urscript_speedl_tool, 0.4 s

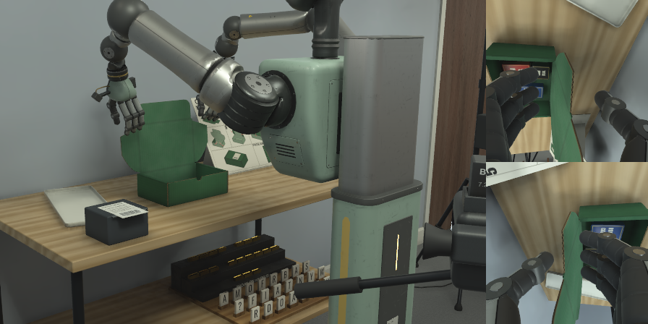R -120 307 2060, -29 96 -4, 64 16 -75, 30, tips 0 -24 145, 23 23 147, 0 23 147, -23 23 146. L -350 307 1840, 5 96 28, -72 -17 68, 63, tips 0 41 145, 23 -40 147, 0 -40 147, -23 -40 147. Base. Camera 1302, 0 22 97, 100 -1 0

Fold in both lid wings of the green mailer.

speedl(in_tool([0.000, 0.000, 0.023, 0.00, 0.00, 0.00]), a=5) # right
rq_move(208) # right
set_thumb([0.000, 0.010, -0.001]) # right
set_index([0.000, -0.011, 0.000]) # right
set_middle([0.000, -0.012, 0.000]) # right
set_ring([0.000, -0.011, 0.000]) # right
speedl(in_tool([0.000, -0.003, 0.024, 0.00, 0.00, 0.00]), a=5) # left
rq_move(144) # left
set_thumb([0.000, -0.015, 0.000]) # left
set_index([0.000, 0.013, 0.000]) # left
set_middle([0.000, 0.013, 0.000]) # left
set_ring([0.000, 0.015, 0.000]) # left
set_base([0.000, 0.000, 0.000])
